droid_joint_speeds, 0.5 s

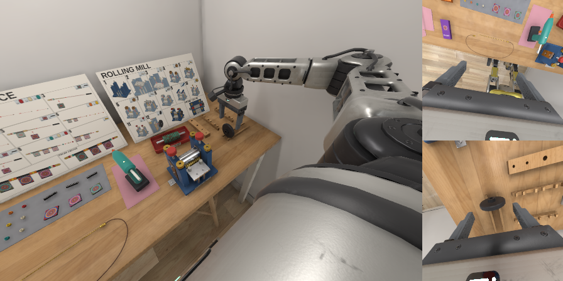R joints 86 76 -93 98 -92 83 -68, 414 -416 96, 1 0 -100, 100 0 1, 85. L joints 137 51 -104 112 -54 102 -119, 342 207 351, 0 0 -100, 0 -100 0, 110. Torso joints 392. Base. Head -40 46. Camera 102 -52 467, 53 -45 -72, -64 -77 0

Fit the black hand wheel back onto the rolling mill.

[-0.14, -0.04, -0.05, -0.05, -0.06, -0.18, 0.00, 0.22, 0.00, 0.00, 0.00, 0.00, 0.00, 0.00, 0.00, 0.00, 0.000, 0.000, 0.000, 0.000, 0.00, 0.00]
